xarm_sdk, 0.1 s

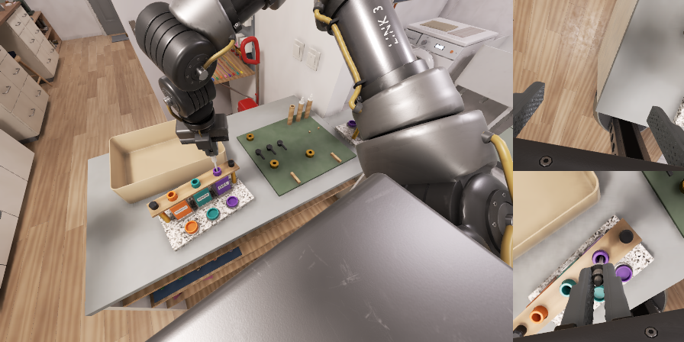R 478 -139 225, 19 -10 -98, -46 -89 0, 11. L 522 357 268, 0 0 -100, 0 -100 0, 110. Base. Head -34 53. Camera 111 -41 604, 50 -34 -80, -56 -83 0
right.set_servo_cartesian([478.1, -139.3, 224.7, 179.9, -12.2, -27.6])
right.set_gripper_position(89)
left.set_servo_cartesian([522.1, 357.0, 268.2, -180.0, 0.0, 0.0])
left.set_gripper_position(850)
base.move(0.0, 0.0, 0.0)
head.move(-34.1, 52.8)

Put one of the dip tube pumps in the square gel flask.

right.set_servo_cartesian([478.8, -138.3, 189.6, 180.0, -12.2, -27.6])
right.set_gripper_position(0)
left.set_servo_cartesian([522.8, 356.9, 268.0, -180.0, 0.0, 0.0])
